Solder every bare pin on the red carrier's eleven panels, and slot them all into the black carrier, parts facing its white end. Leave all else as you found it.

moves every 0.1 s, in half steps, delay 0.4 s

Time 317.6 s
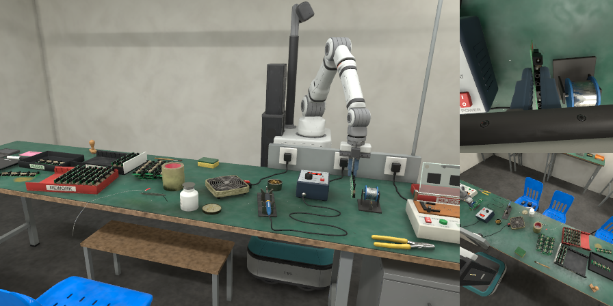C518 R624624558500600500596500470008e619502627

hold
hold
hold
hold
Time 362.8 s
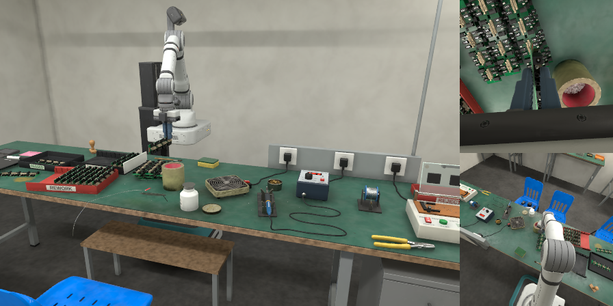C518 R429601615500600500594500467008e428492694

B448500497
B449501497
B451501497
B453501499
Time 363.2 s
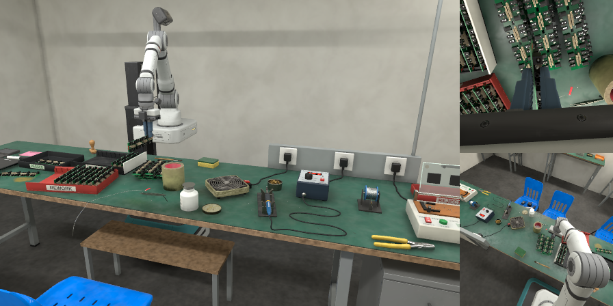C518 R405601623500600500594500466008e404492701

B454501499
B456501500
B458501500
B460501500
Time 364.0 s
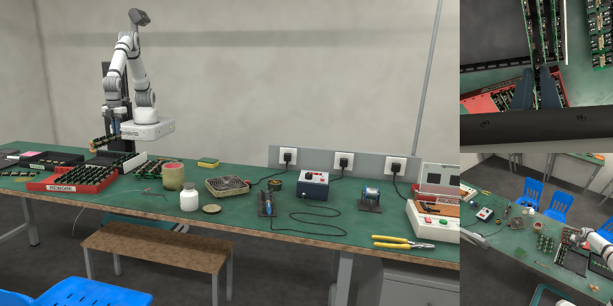C518 R364601635500600500594500465008e365492713

B471501501
B474501501
B477501501
B479501501
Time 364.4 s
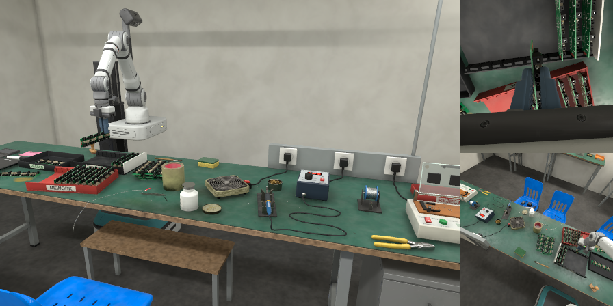C518 R349601640500600500594500465008e350492718

B482501501
B484501501
B487501501
B490501500
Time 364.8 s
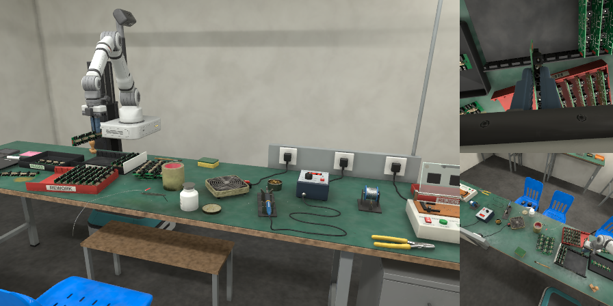C518 R338601644500600500594500465008e339492722

B492501500
B495501500
hold
hold
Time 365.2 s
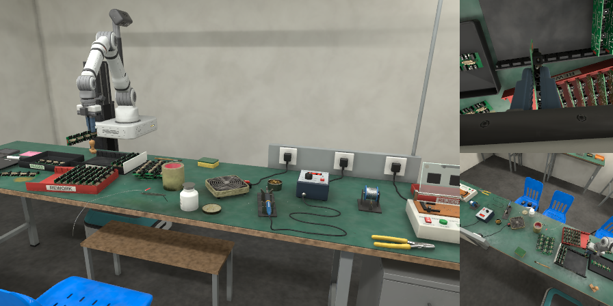C518 R331601646500600500594500465008e332492724

B500500500
hold
hold
hold
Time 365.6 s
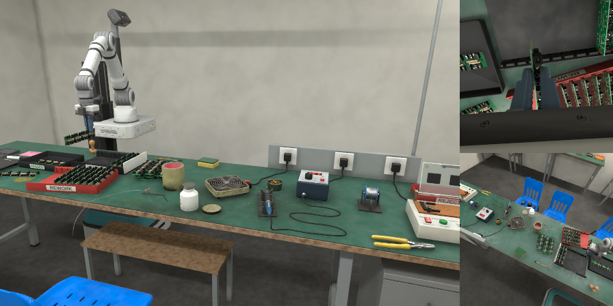C518 R329601647500600500594500465008e330492725

R525504513500498500500
R555508526500496500500
R579512536500496500500
R588518541500496500500
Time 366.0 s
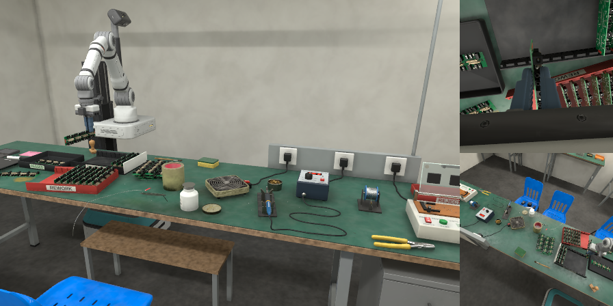C518 R329601647500600500594500465008e330492725

R588530543500494500500
R584544540
R573564535501498498500
R560574529
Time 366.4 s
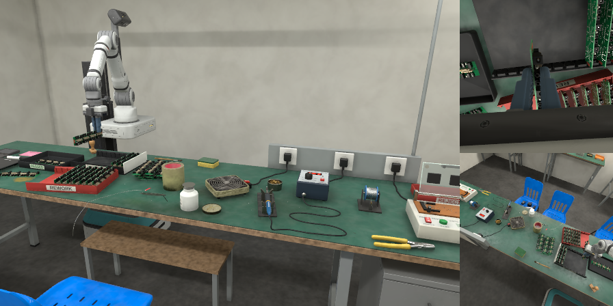C518 R339603652499600500594501467008e335491727

R546568523
R535552516498498499500
R518528509
R505508504
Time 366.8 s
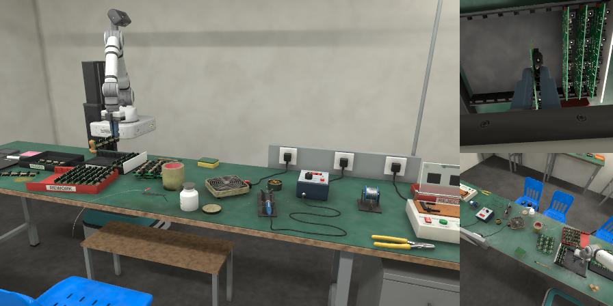C518 R357612660499600500595501469008e343491727

R500500500
hold
hold
hold
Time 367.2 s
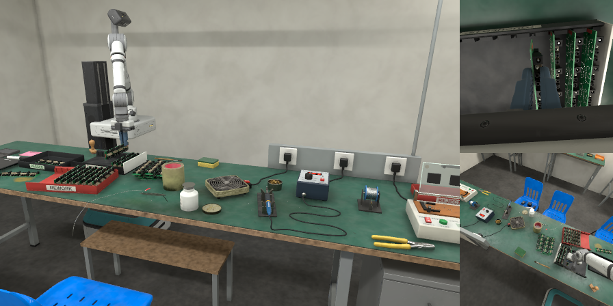C518 R364624664499600500596501470008e348495723

hold
hold
hold
hold
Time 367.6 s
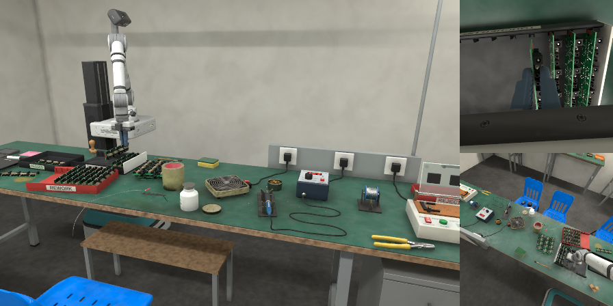C518 R364624664500600500596500470008e348495723

hold
hold
hold
hold
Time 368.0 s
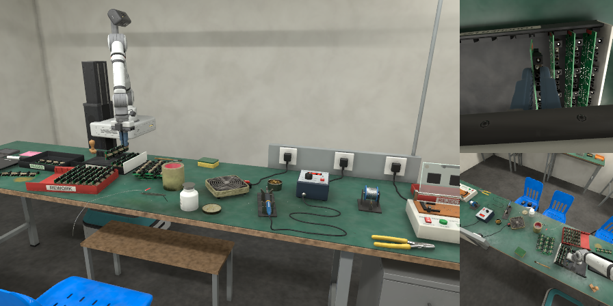C518 R364624664500600500596500470008e348495723

hold
hold
hold
hold
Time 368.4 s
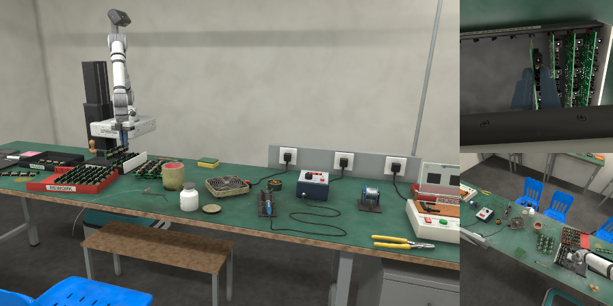C518 R364624664500600500596500470008e348495723

hold
hold
hold
hold
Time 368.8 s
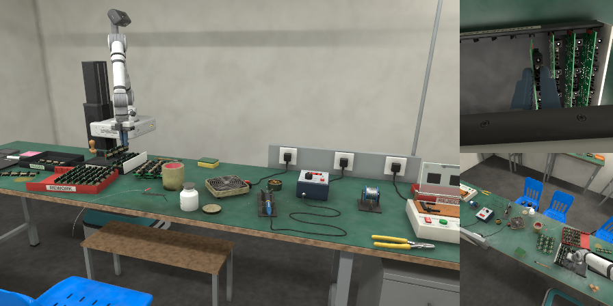C518 R364624664500600500596500470008e348495723

hold
hold
hold
R498520499
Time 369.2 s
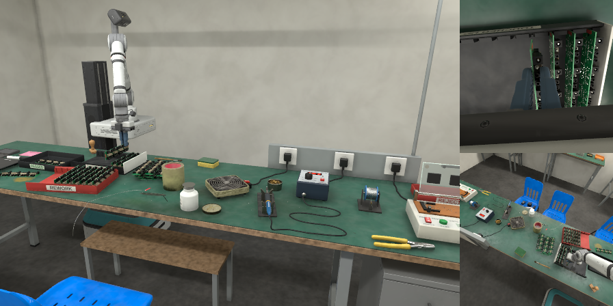C518 R364624664500600500596500470008e348495723

R498538501501500498500
R499540502
R500530500
R500524500
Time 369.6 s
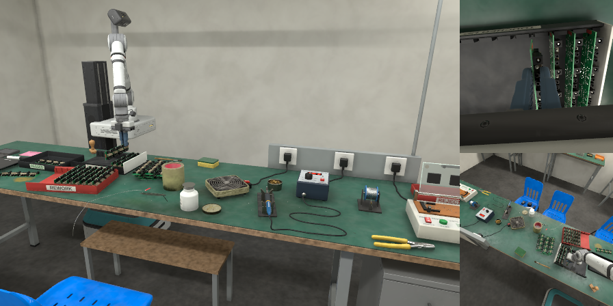C518 R364624664500600500596500470008e348495723

R500524500
R500524500
R500520500
R500512500
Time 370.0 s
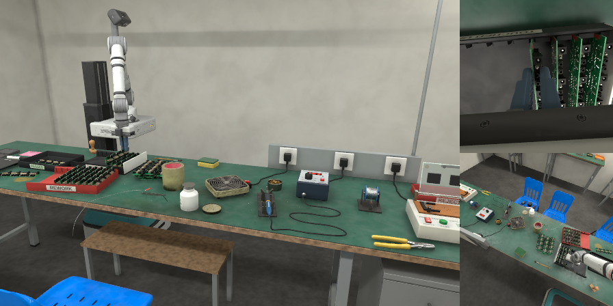C518 R364631664500600500596500470008e348499718

R500504500
hold
hold
hold
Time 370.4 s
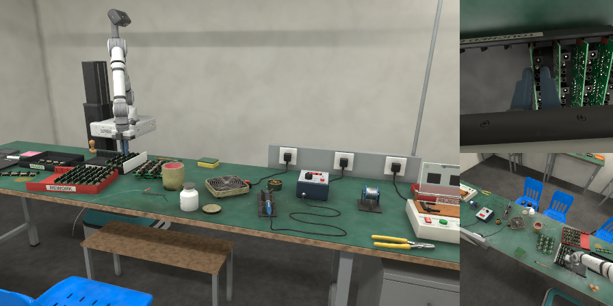C518 R364636664500600500596500470008e349502715

hold
hold
R500502500502500501510
R500502500502500501509
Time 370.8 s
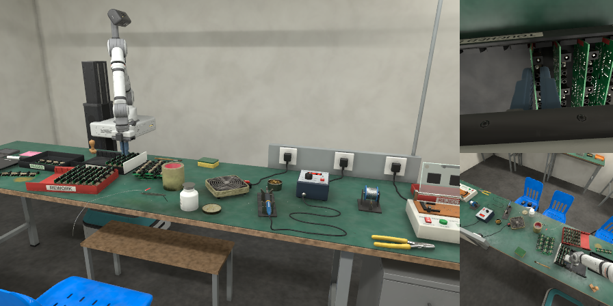C518 R364637664500600500596500470008e349502715

hold
hold
R500484500
R500456500
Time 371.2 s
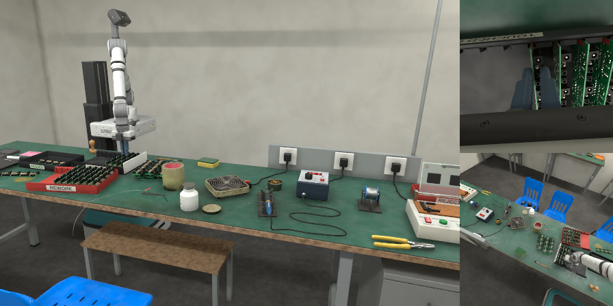C518 R364637664500600500595500470008e349502715

R497430497498498499500
R493418488495492496500
R487426478493484496503
R480450466489474495500
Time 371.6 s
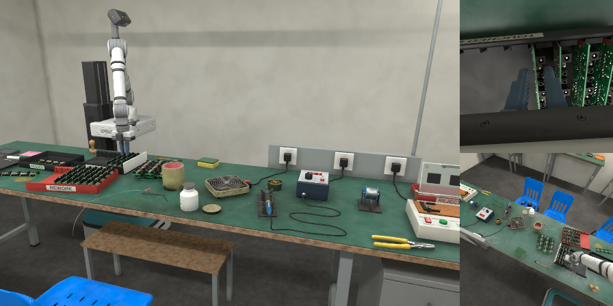C518 R364636664500600501596500470017e349501716

R477476456486468492500
R477490456486468492500
R476496458486468492500
R477496456484468491500
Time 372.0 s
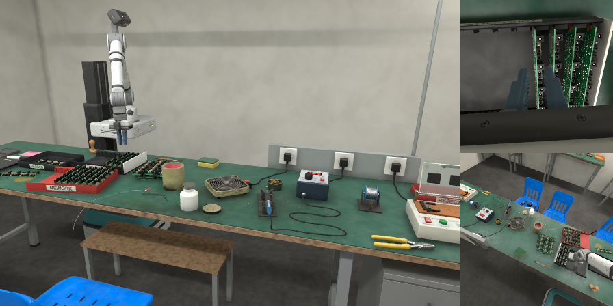C518 R363621662502600497597497476017e346494724

R477496456484468491500
R477494456486468492500
R476494458486468492500
R476496458484468491500
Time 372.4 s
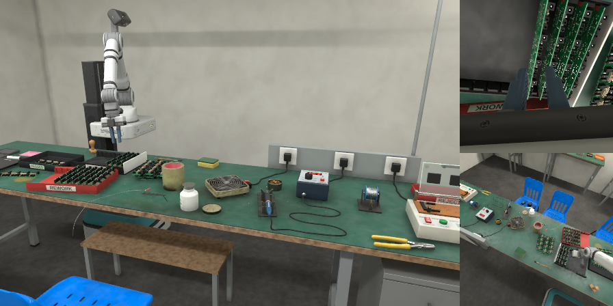C518 R358617652510599488599490500020e341493724

R478496459484466491500
R478494459486466492500
R478494459486468492500
R478496459484468491500
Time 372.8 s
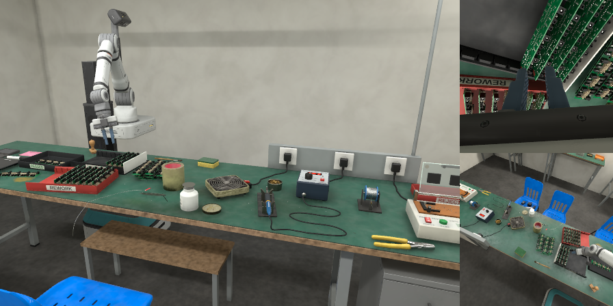C518 R353616643521596481596484525020e336495721

R478494461484468491500
R478494461484468491500
R478494461486468492500
R476496458486468492500
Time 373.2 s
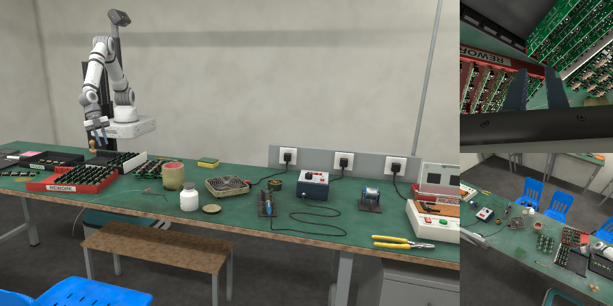C518 R349615634532592478585482549020e330499716

R476500458484468491500
R476502458484468491500
R473506455486468492500
R470514450486468492500
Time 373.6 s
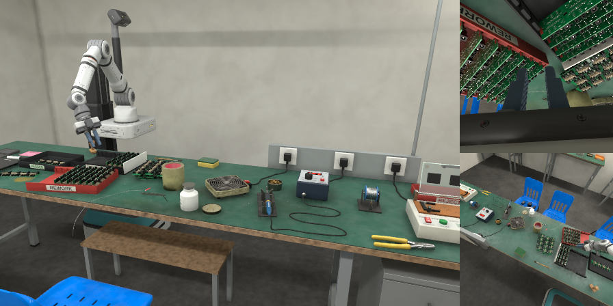C518 R344614625544587476570484570020e325504711

R467522445484468491500
R467530441484468491500
R461540437486468492500
R458550433486470492500
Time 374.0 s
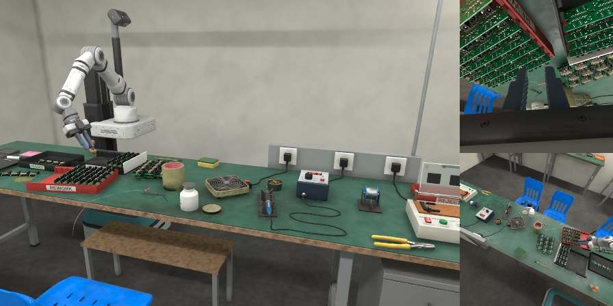C518 R339614616555581479550488586020e319513703

R459550437486472492500
R468540450489478493500
R477530463491486495500
R487516478495492496500
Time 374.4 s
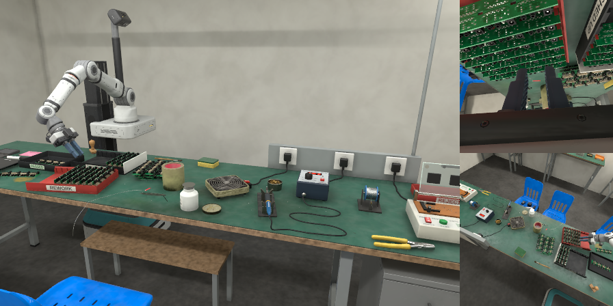C518 R332620603564575485527496596020e311533692

hold
hold
hold
hold
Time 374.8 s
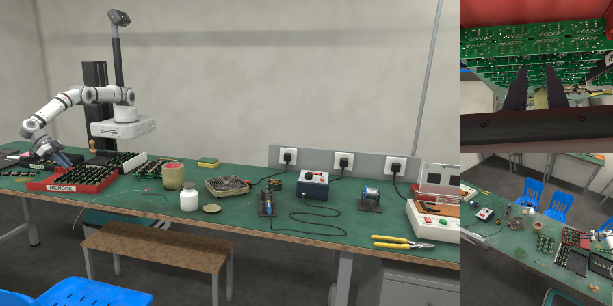C518 R325630592570571491510503599020e306564685

hold
hold
hold
hold
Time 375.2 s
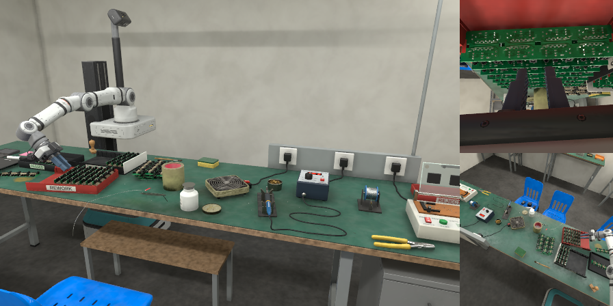C518 R324630591571570492509503600020e305570684

hold
hold
hold
hold
